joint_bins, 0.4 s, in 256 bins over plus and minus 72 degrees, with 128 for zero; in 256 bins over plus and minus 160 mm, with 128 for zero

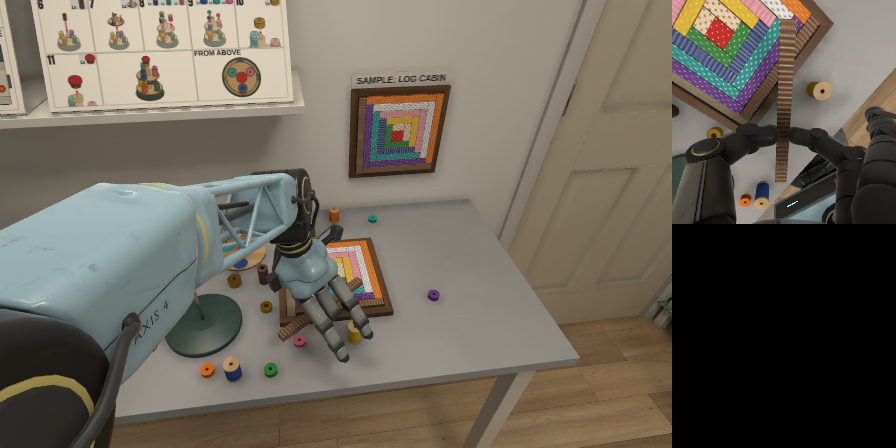R joints -29 0 -26 119 -10 59 131, 545 -10 77, 7 -14 -99, -54 -84 8, 10, tips 0 -18 158, 30 109 168, 0 15 160, -30 109 169. Torso joints 142. Camera 92 -165 679, 75 19 -63, 25 -97 1

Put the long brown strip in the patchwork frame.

128 137 133 119 136 122 75 0 128 128 128 128 128 128 128 128 128 128 128 128 128
